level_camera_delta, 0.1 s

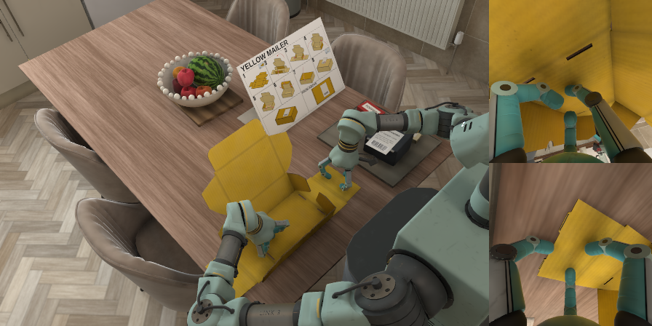R 210 1121 874, -13 99 -10, -74 -16 -65, 50, tips 0 -35 133, 27 16 132, -28 16 133. L -21 1110 670, 31 90 30, -68 -1 73, 11, tips 0 -2 145, 17 -10 109, -16 -10 108. Base. Camera 1127, -7 75 66, 100 9 0

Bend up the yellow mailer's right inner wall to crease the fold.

R496494498499500500497t500504499i501500501m500500500 L502517498499500500516t500529510i500500499m500500500 B500500500
